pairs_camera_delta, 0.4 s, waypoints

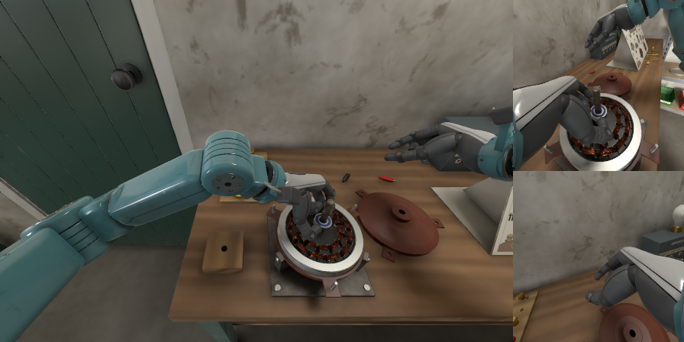R 283 -42 402, -62 17 76, 57 -56 60, 16, tips 15 25 124, 16 68 125, 7 44 74. L 126 100 364, 45 85 27, -65 52 -56, 17, tips 17 -24 106, 17 -67 107, 6 -44 68. Base. Head 0 43. Camera 414, 0 -73 -68

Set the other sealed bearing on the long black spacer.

R: position x=+0 y=+0 z=+0 grip=+1 thumb thumb_x=+0 thumb_y=+0 thumb_z=+0 index index_x=-1 index_y=-1 index_z=+0 middle middle_x=+0 middle_y=+0 middle_z=+0 | L: position x=-1 y=-1 z=+0 grip=+1 thumb thumb_x=+0 thumb_y=+1 thumb_z=+0 index index_x=+0 index_y=-1 index_z=+0 middle middle_x=+0 middle_y=+0 middle_z=+0 | head pan=-0.1 tilt=-0.1
